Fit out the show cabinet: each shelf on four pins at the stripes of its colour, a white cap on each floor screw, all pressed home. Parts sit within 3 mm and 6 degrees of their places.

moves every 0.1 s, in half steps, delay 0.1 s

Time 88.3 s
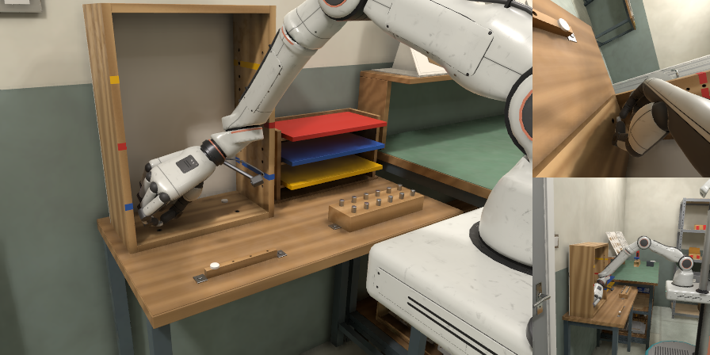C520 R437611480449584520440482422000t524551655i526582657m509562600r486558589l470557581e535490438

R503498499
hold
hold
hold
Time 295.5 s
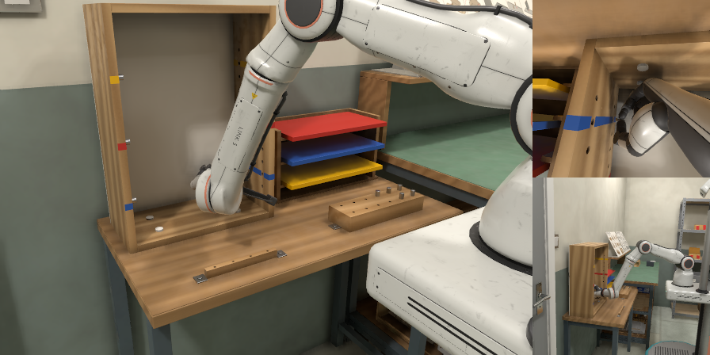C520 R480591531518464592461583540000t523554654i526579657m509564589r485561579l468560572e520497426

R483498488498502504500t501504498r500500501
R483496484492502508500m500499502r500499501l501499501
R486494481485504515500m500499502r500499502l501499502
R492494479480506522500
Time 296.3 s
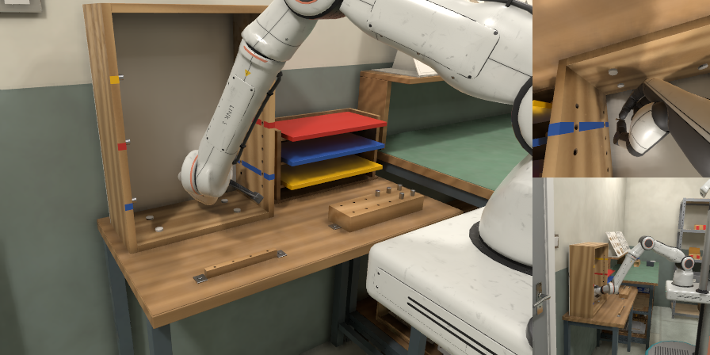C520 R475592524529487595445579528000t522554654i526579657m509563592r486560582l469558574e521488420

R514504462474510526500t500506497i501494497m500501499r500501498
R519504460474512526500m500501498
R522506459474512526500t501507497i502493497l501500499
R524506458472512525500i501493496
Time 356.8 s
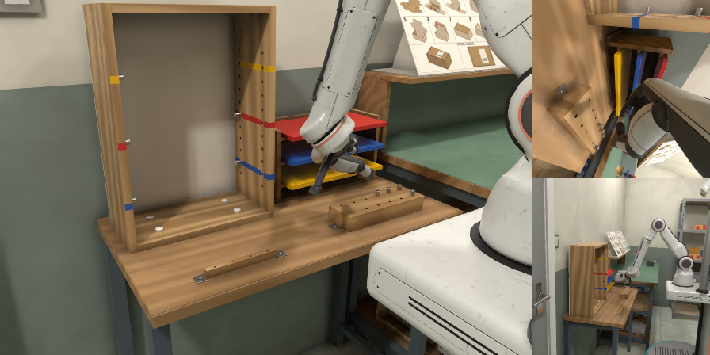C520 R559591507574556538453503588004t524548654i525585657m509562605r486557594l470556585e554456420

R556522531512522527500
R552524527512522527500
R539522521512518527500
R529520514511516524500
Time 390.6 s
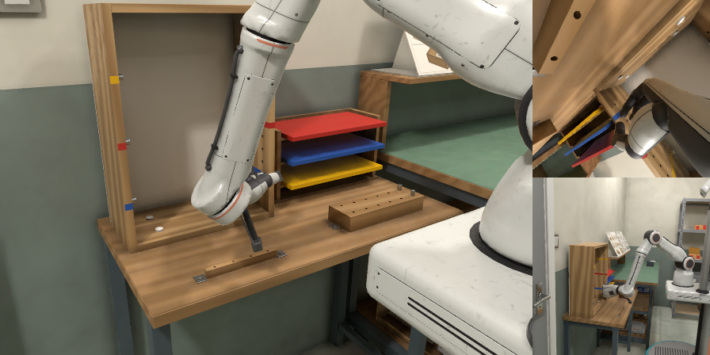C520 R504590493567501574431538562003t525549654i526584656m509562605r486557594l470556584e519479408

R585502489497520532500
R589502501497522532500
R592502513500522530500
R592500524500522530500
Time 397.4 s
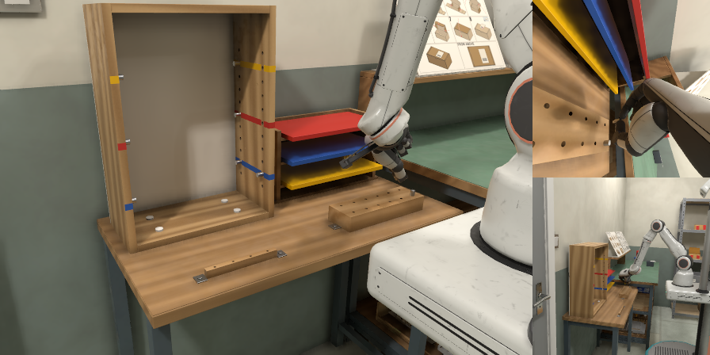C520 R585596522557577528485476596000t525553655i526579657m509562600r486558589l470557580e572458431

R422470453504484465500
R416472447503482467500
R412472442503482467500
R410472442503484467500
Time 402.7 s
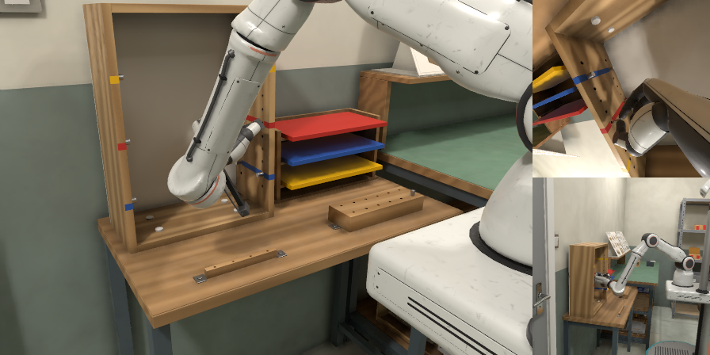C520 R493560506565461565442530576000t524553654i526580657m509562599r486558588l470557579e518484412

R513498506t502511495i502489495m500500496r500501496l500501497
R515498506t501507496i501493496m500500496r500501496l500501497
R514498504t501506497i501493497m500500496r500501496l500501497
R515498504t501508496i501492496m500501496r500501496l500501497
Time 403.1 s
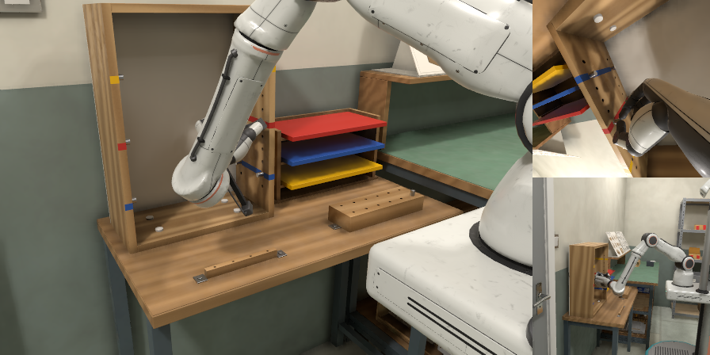C520 R495560507565461565442530575000t524554654i526579657m509562594r486559583l469558576e519484413

R515498504t502509496i502491496m500501497
Rt502510495i502490495m500502498r499502498
Rt502512494i502489494
Rt502513494i502488494
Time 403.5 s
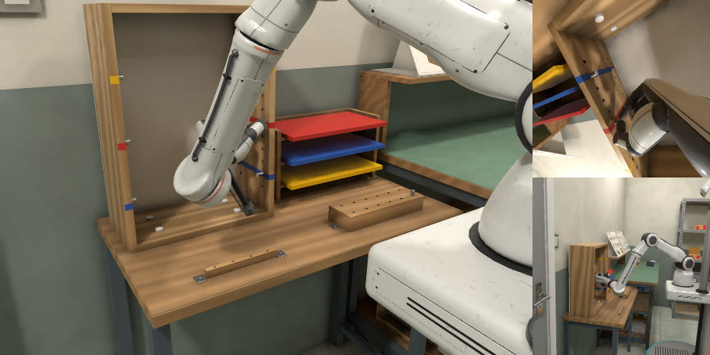C520 R495560507564461566441530575000t523553654i526579657m509564590r486561580l469559573e519483413

Rt503516492i503485492
R515498504t505523487i505478487m500499501
R519498506t505525485i505476485
R523498508m500500499
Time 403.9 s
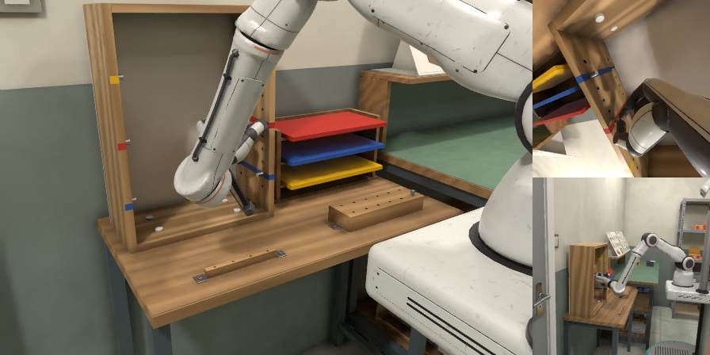C520 R495560507564461566441530575000t523554654i526580656m509564590r485561580l469559573e519483413

R523496508t505526485i505475485
R523498508
R525498508
hold
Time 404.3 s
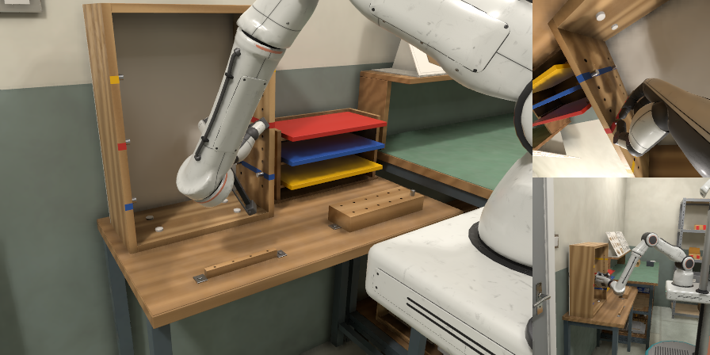C520 R496560508564461566441530575000t523554654i526580657m509564589r485561580l469559573e520483413

hold
R514498504500502500500t502513494i502486493
R504498500500500500500t501500500i500499500
R501498498t500499500i500501500
R499496497t500498500i500502500
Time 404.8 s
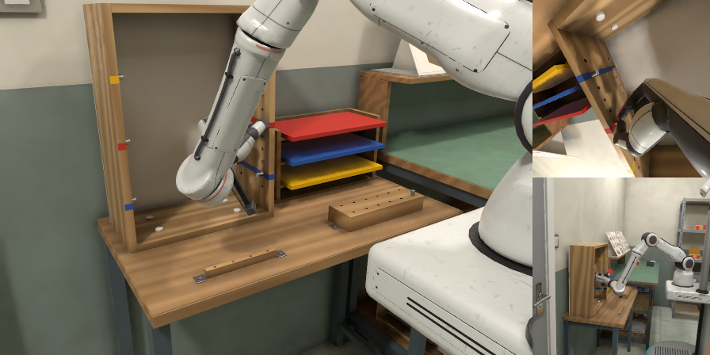C520 R496560508564461566441530575000t523554654i526580657m509564589r485561580l469559573e520483413

R494496493t500497500i500503500
R490496487t500497500i500503500
R496492483t501493500i499507500m500498507r501497504l501497504
R506488481m500497510r501496506l500498504
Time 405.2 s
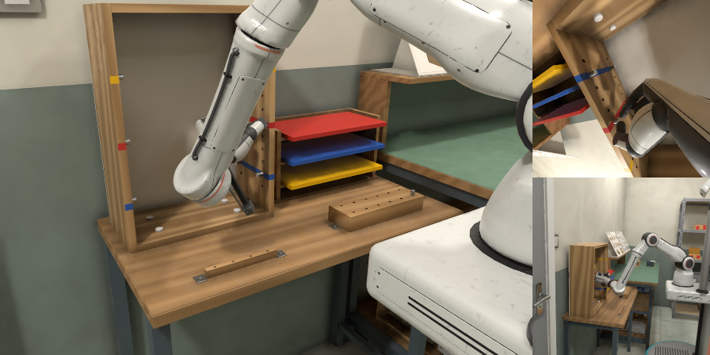C520 R495559506564461566441530575001t523551654i526583657m509564589r485561580l469559573e519483412

R513488486t501495500m500498511r500497509l501497508
R514492493m499500509r500499505
R513494501m499501506r500500503l501500504
R514498504m500500503r500500503l501500502
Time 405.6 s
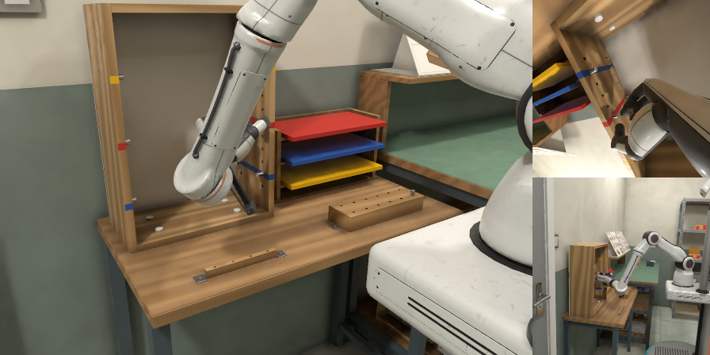C520 R496557503564461566441530575009t524545654i525589657m509561601r486557588l469556580e520480411

R517498507m500500502l501500503
R518498508m500500502r500500503
R524498510r500500503l500500502
R528498510
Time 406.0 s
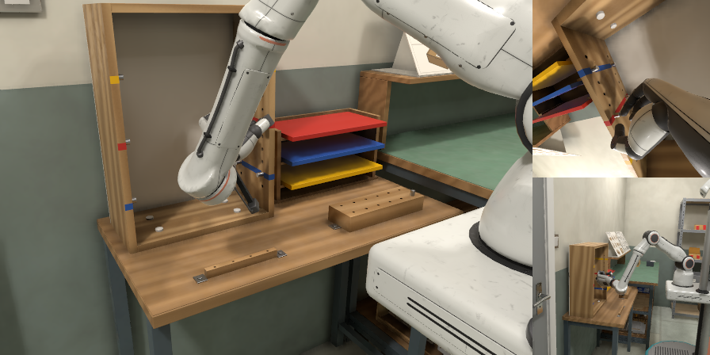C520 R497557504563461567440530574009t524544654i525589656m509561604r486557591l470556584e520479411

R528500510
hold
Ri499500503
Ri499500504
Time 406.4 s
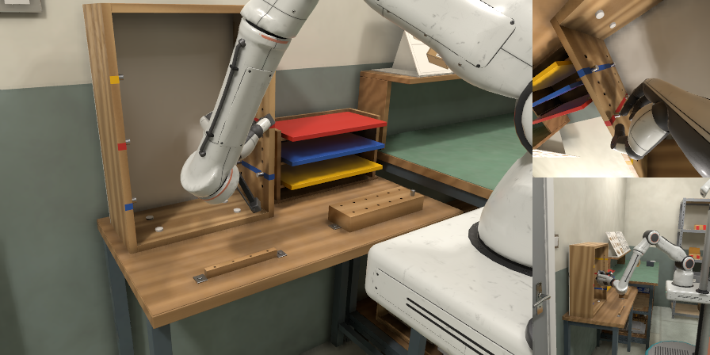C520 R497557505563462568439529574009t524544654i525589654m509561605r486557593l470556585e521479411

R525500508
R514498504500502500500i499500505
R503498499500500500500i499501505
R499496497
R495494496t500503500i500498502
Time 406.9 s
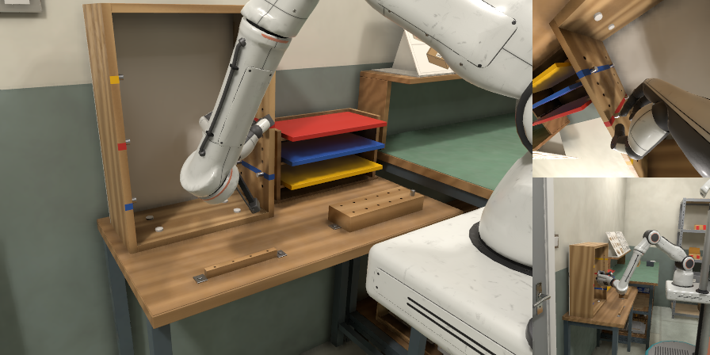C520 R497557504563462568438529573009t524544654i525588657m509561605r486557593l470556585e521479411

R487494490500502504500t500502500i500497499
R482496481498502510500t501508498i502490495m500500497r500500497l501500498
R490500472496502520500t502512495i503486492m500499495r500500496l501500496
R510504465496504529500t500500501i500500501m500501501r500500501l500500501
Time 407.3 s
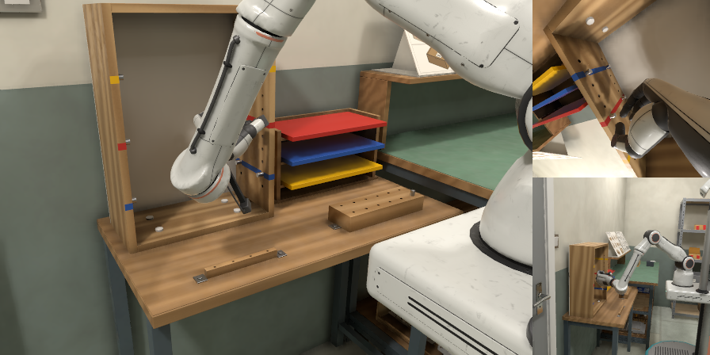C520 R494557501565466568438527574001t525550653i526582655m509561603r486557592l470556583e520479409

R537510459495508533500t500496502i499505503m500501503
R558516457494510534500t499494503m500500503
R576522461495512537500m500500501
R589526466496514535500
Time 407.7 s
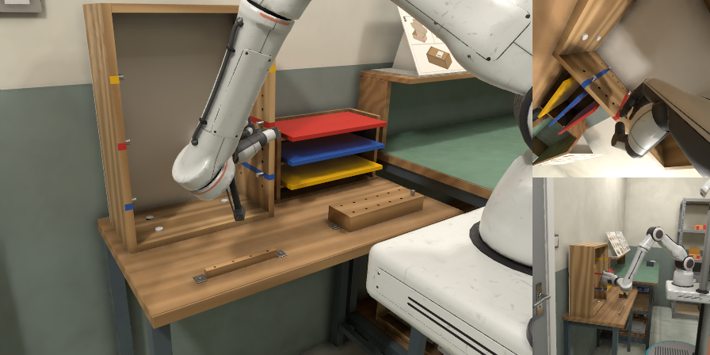C520 R503561492575487565436514576003t525549654i526584657m509561605r486557594l469556585e522473404

R599528477496516535500
R600528491497518533500
R604530506497520533500
R601528519497518533500
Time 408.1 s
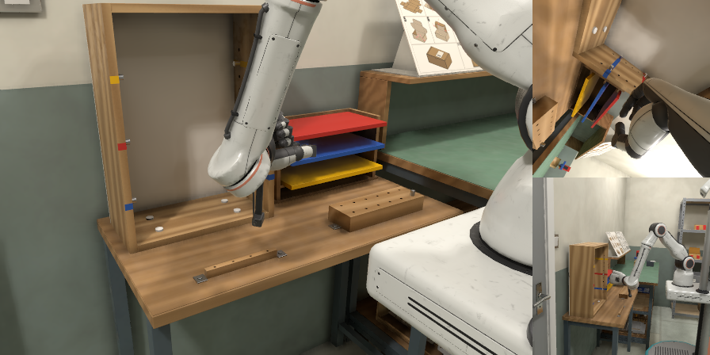C520 R524569488582509556444500583003t525548655i526584657m509562605r486557594l469556585e528466404

R601528528497520532500
R601528534497520532500
R600528541499520532500
R600526541499518532500
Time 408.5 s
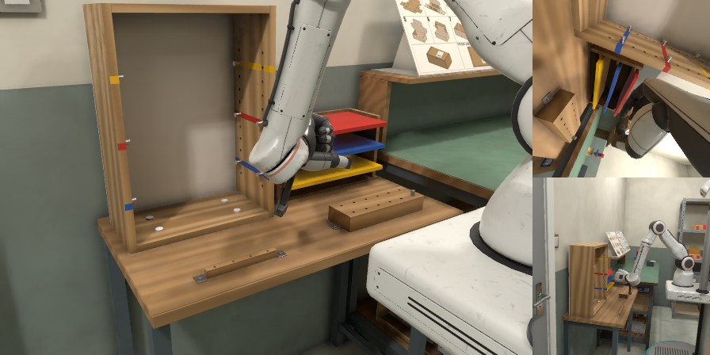C520 R546577494585531543458489590003t525548655i526584657m509562605r486557594l469556585e537462411

R597526542499518532500
R597526544499518532500
R595526543499518532500
R595526543501518533500
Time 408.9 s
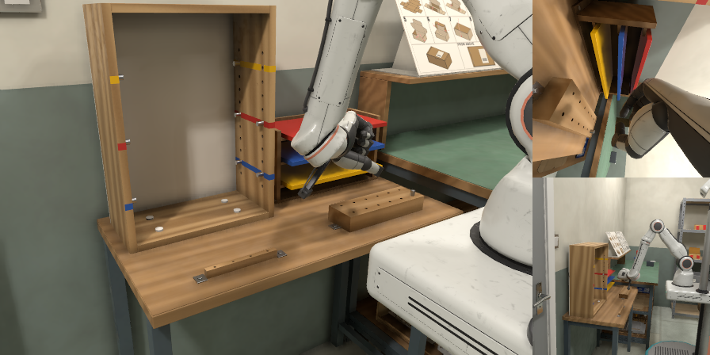C520 R564584502581549533473482595003t525548655i526584657m509562605r486557594l469556585e549459420

R591528541501518533500
R585528536501516533500
R578528531502516536500
R571528528503516534500
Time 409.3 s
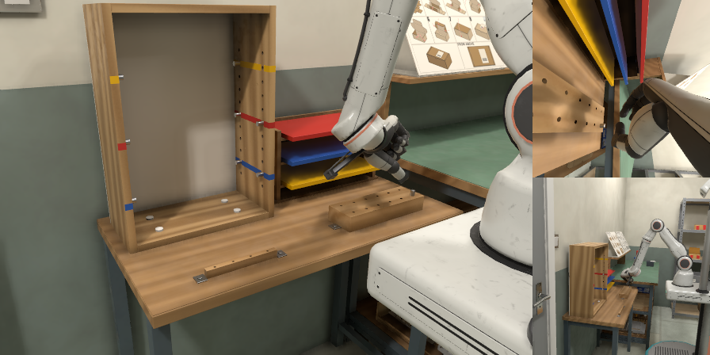C520 R586592511568570520495477597003t525548655i526584657m509562605r486557594l469556585e563457427

R558526523502516531500
R543526516500514530500
R526522511501510524500
R515518506501506518500
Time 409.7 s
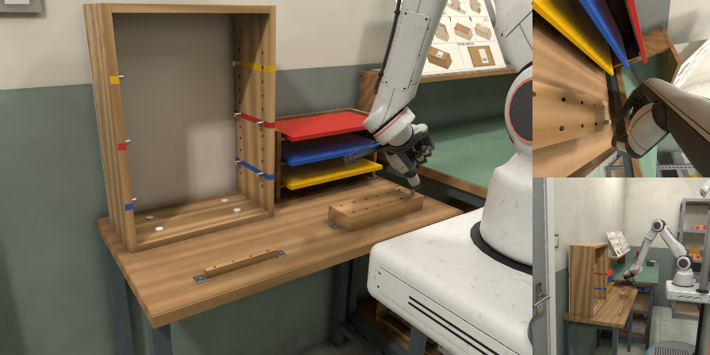C520 R596599515552585513512478597003t525548655i526584657m509562605r486557594l469556585e573457430

R504514502502504510500
R501510498
R499506497
R501504498500498500500
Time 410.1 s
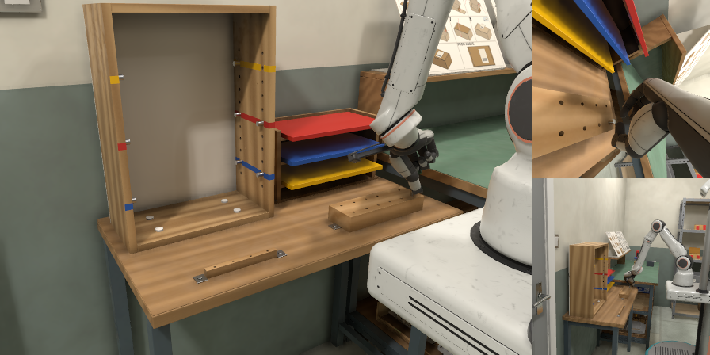C520 R597603516547588513516478596003t525548655i526584657m509562605r486557594l469556585e575458432

hold
hold
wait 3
R499498497
hold
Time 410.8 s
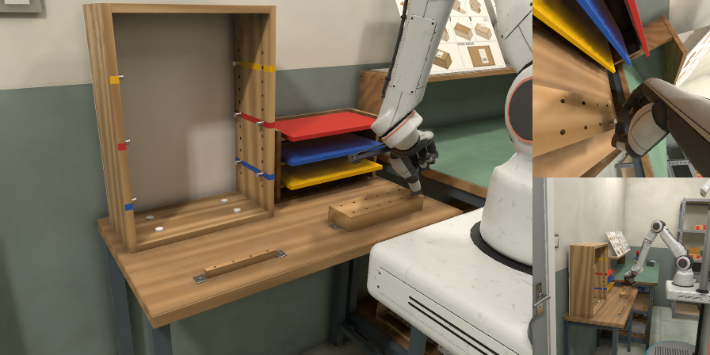C520 R597603516546588513515478596003t525548655i526584657m509562605r486557594l469556585e575459433

hold
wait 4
R498506499
R496512500
R496514498
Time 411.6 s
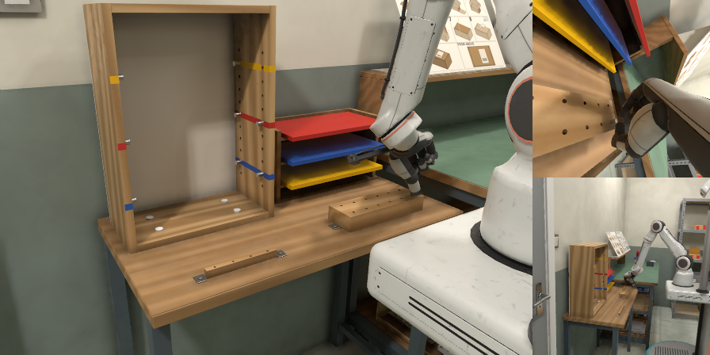C520 R596604515546588513515478596003t525548655i526584657m509562605r486557594l469556585e575459433

R498510499
R501506498
R501504498
hold
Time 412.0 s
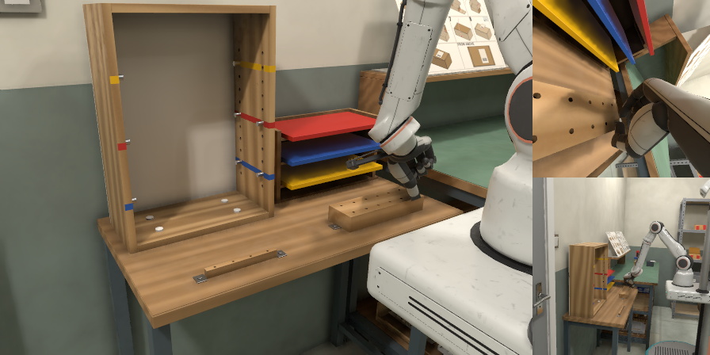C520 R596607515547588513515478596003t525548655i526584657m509562605r486557594l469556585e574461435

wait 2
Rt500506500i500495500
hold
Ri501495500
Rt500503500i501494500
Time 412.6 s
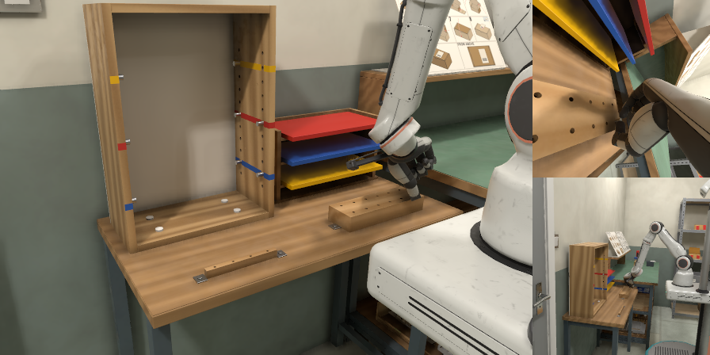C520 R596607515546588513515478596000t525553655i526581657m509561605r486557594l469556585e574461435

Rt500498500i500499499
Rt500500499i500498498m500500499r500500499l501500498
R501500498m500500497r500500497l501500497
Ri500498499m500500496r500500496l501500496
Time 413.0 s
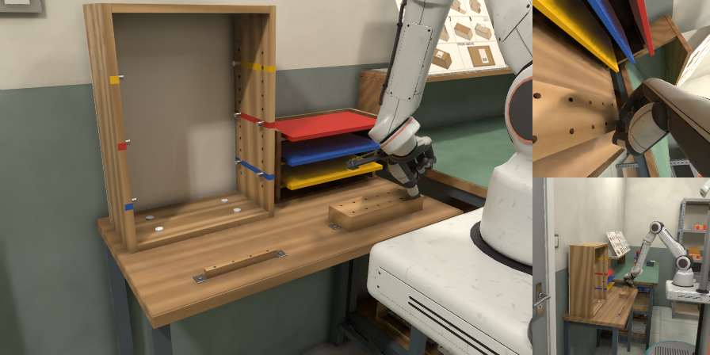C520 R596607516546588513515478596000t525553655i526579657m509562605r486557594l470556585e574461435

Rr500501497
Rm500500498r500501498
Rm500500498
R501498498l500501499
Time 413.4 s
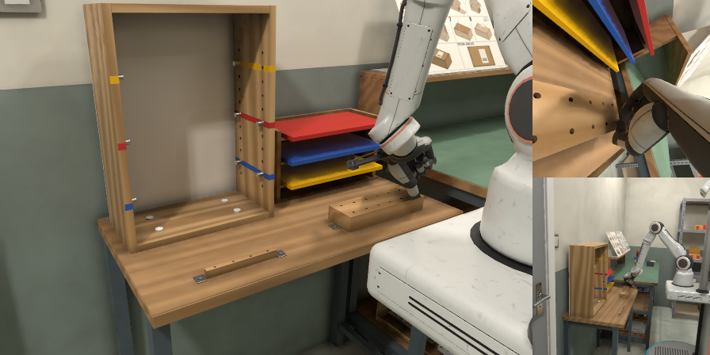C520 R596607516546588513515478596000t525553654i526579656m509562601r486558589l470556581e574461435

R501496498
R501490498
R501484498
R499478497501500498500
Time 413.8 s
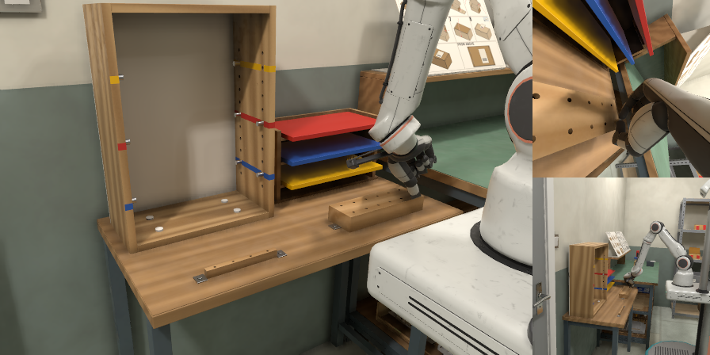C520 R596606516546588513515478596000t524552654i526579656m509562600r486558589l470557580e574461435

R497470497501498494500
R489464495502494486500
R476462490501490477500
R460458483502486470500
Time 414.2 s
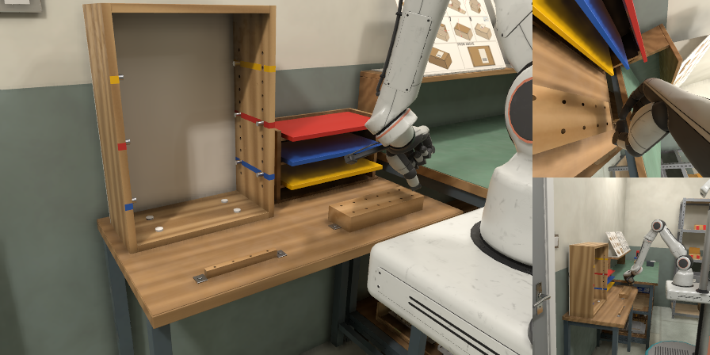C520 R595599515553584515510476597000t524552654i526579656m509562600r486558589l470557580e574458431

R442454477503484468500
R428452469503482467500
R419450465503482467500
R414448463501482468500
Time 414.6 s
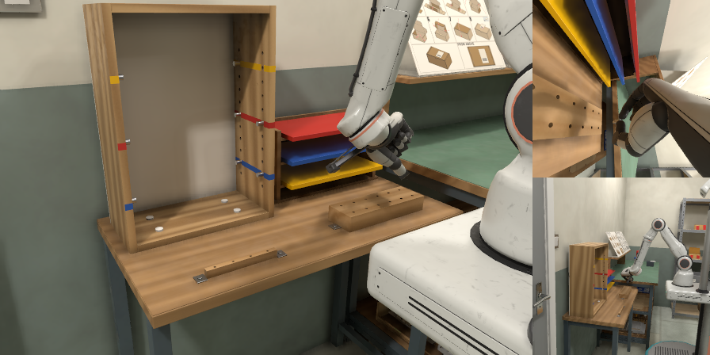C520 R582588510568569525492473596000t524552654i526579656m509562600r486558589l470557580e565456425

R413450460500484470500
R411450460502484470500
R411452460504482471500
R412452462503482473500
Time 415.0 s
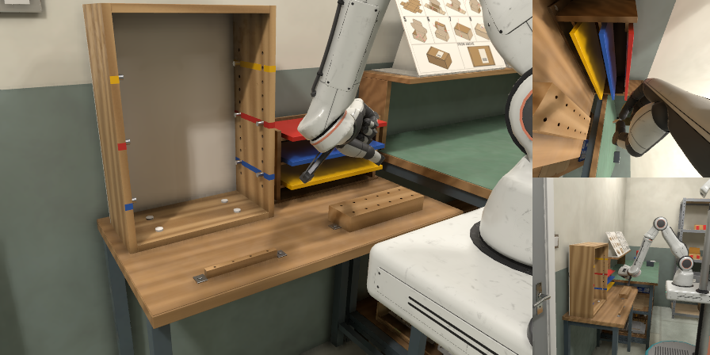C520 R565578503577554534476476594000t524552654i526579656m509562600r486558589l470557580e554454416

R411452460503484473500
R412452462503484473500
R414452463503484473500
R412450467503484473500
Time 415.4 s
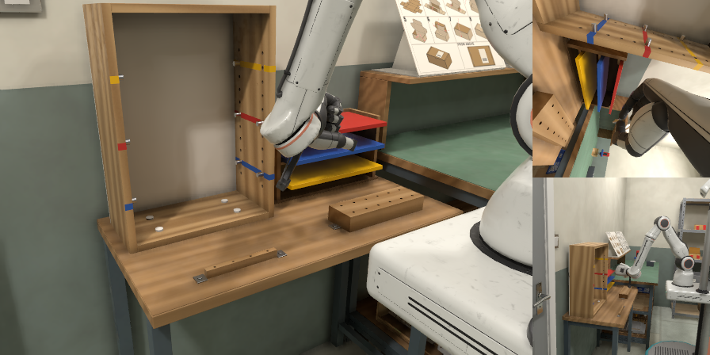C520 R544565494581534547457481588000t524552654i526579656m509562600r486558589l470557580e546453407

R411450468503484473500
R411452475505486474500
R412450482506486472500
R413448491504486471500
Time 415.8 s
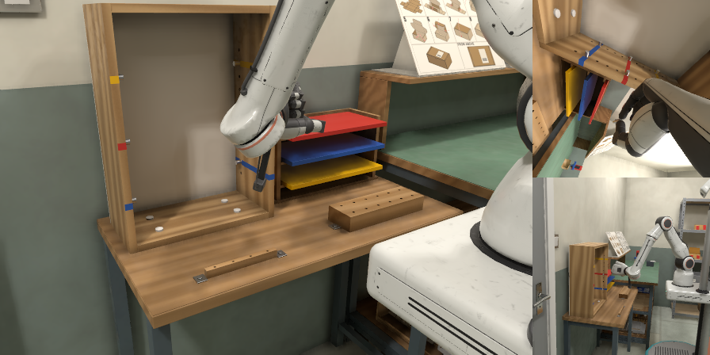C520 R524553489580516557444489582000t524552654i526579656m509562600r486558589l470557580e541454400

R412446502506486472500
R414448513506486470500
R418448524507486468500
R427448534508488466500
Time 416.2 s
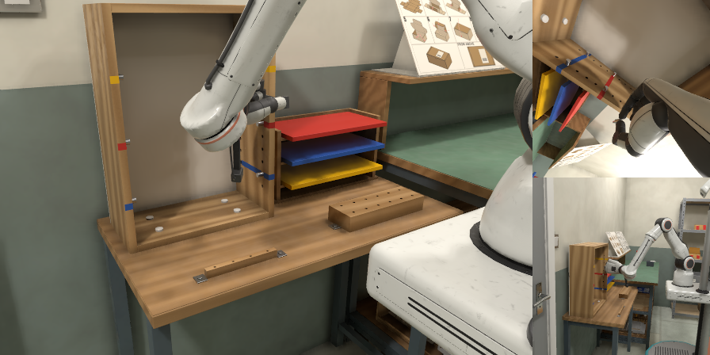C520 R504541490575496566434500575000t524552654i526579656m509562600r486558589l470557580e536457398

R434450541509488465500
R451458542510490467500
R470468539510492467500
R490480533508492471500
